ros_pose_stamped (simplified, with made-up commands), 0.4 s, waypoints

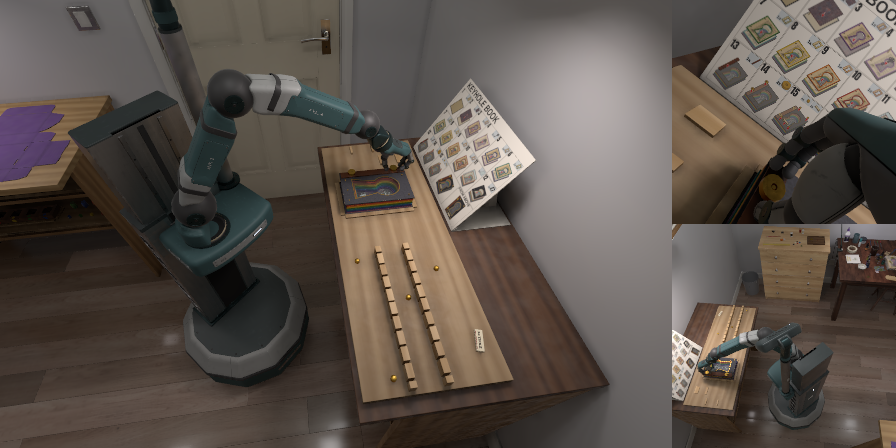R 368 537 86, -10 10 -99, 67 74 1, 33, tips 15 23 124, 24 70 126, 7 72 125. Base. Camera 755 -225 811, -41 48 -77, 78 63 -2
pose: {position: {x: 0.3681, y: 0.5374, z: 0.0864}, orientation: {x: -0.358, y: -0.931, z: -0.029, w: 0.062}}
gripper: {position: 0.0331}
thumb: {thumb_x: 0.0153, thumb_y: 0.0227, thumb_z: 0.1244}
index: {index_x: 0.0240, index_y: 0.0698, index_z: 0.1256}
middle: {middle_x: 0.0068, middle_y: 0.0717, middle_z: 0.1248}
base: {forward: 0.0000, left: 0.0000, turn_left: 0.000}

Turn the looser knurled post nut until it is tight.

pose: {position: {x: 0.3668, y: 0.5392, z: 0.0846}, orientation: {x: -0.295, y: -0.955, z: -0.011, w: 0.016}}
gripper: {position: 0.0316}
thumb: {thumb_x: 0.0152, thumb_y: 0.0239, thumb_z: 0.1244}
index: {index_x: 0.0240, index_y: 0.0705, index_z: 0.1256}
middle: {middle_x: 0.0067, middle_y: 0.0696, middle_z: 0.1258}
